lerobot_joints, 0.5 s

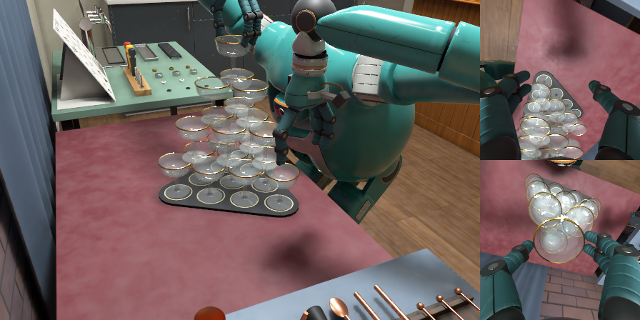R joints 160 46 -71 97 133 -103 -4, 334 16 1107, 1 1 -100, -16 99 1, 78, tips 0 -51 145, 12 45 146, -12 45 147. L joints 136 103 -76 135 -60 97 71, 344 273 947, -1 0 -100, 99 13 -1, 91, tips 0 55 145, 12 -54 147, -12 -54 147. Torso joints 327. Base. Camera 803 760 1290, -48 -73 -49, -84 54 1
{"right_j1.pos": 159.6, "right_j2.pos": 45.8, "right_j3.pos": -71.0, "right_j4.pos": 97.1, "right_j5.pos": 132.9, "right_j6.pos": -102.7, "right_j7.pos": -4.4, "right_grip.pos": 62, "right_thumb_x.pos": 0.0, "right_thumb_y.pos": -50.6, "right_thumb_z.pos": 145.3, "right_index_x.pos": 11.5, "right_index_y.pos": 45.0, "right_index_z.pos": 146.4, "right_middle_x.pos": -11.5, "right_middle_y.pos": 45.0, "right_middle_z.pos": 146.7, "left_j1.pos": 135.8, "left_j2.pos": 103.1, "left_j3.pos": -75.7, "left_j4.pos": 135.3, "left_j5.pos": -59.7, "left_j6.pos": 96.8, "left_j7.pos": 71.3, "left_grip.pos": 72, "left_thumb_x.pos": 0.0, "left_thumb_y.pos": 54.7, "left_thumb_z.pos": 145.5, "left_index_x.pos": 11.5, "left_index_y.pos": -53.6, "left_index_z.pos": 146.6, "left_middle_x.pos": -11.5, "left_middle_y.pos": -53.8, "left_middle_z.pos": 146.8, "t1.pos": 326.9, "forward.pos": 0.0, "left.pos": 0.0, "turn_left.pos": 0.0}

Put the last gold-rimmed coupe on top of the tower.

{"right_j1.pos": 158.8, "right_j2.pos": 60.2, "right_j3.pos": -68.4, "right_j4.pos": 105.6, "right_j5.pos": 136.7, "right_j6.pos": -107.1, "right_j7.pos": -7.9, "right_grip.pos": 73, "right_thumb_x.pos": 0.0, "right_thumb_y.pos": -54.9, "right_thumb_z.pos": 145.3, "right_index_x.pos": 11.5, "right_index_y.pos": 54.8, "right_index_z.pos": 146.4, "right_middle_x.pos": -11.5, "right_middle_y.pos": 53.8, "right_middle_z.pos": 146.6, "left_j1.pos": 135.8, "left_j2.pos": 103.1, "left_j3.pos": -75.7, "left_j4.pos": 135.4, "left_j5.pos": -59.7, "left_j6.pos": 96.8, "left_j7.pos": 71.2, "left_grip.pos": 73, "left_thumb_x.pos": 0.0, "left_thumb_y.pos": 55.3, "left_thumb_z.pos": 145.3, "left_index_x.pos": 11.5, "left_index_y.pos": -53.4, "left_index_z.pos": 146.6, "left_middle_x.pos": -11.5, "left_middle_y.pos": -53.7, "left_middle_z.pos": 146.7, "t1.pos": 327.0, "forward.pos": 0.0, "left.pos": 0.0, "turn_left.pos": 0.0}
